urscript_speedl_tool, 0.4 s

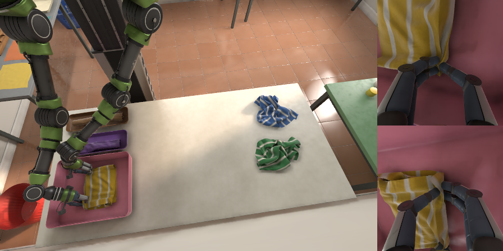R -574 1029 55, 22 96 -18, -97 19 -16, 1, tips 0 -8 142, 12 10 145, -12 10 145. L -597 1029 212, 22 96 -18, -97 20 -16, 0, tips 0 7 142, 12 -9 145, -12 -8 145. Base. Camera 1057, -1 90 44, 100 1 0

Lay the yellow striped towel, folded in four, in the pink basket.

speedl(in_tool([0.000, 0.006, 0.001, -0.04, 0.02, -0.01]), a=5) # right
rq_move(255) # right
set_thumb([0.000, -0.033, 0.014]) # right
set_index([0.000, 0.026, 0.010]) # right
set_middle([0.000, 0.026, 0.008]) # right
speedl(in_tool([0.000, 0.003, 0.001, -0.04, 0.02, -0.01]), a=5) # left
rq_move(240) # left
set_thumb([0.000, 0.050, 0.020]) # left
set_index([0.000, -0.039, 0.015]) # left
set_middle([0.000, -0.038, 0.013]) # left
set_base([0.000, 0.000, 0.000])
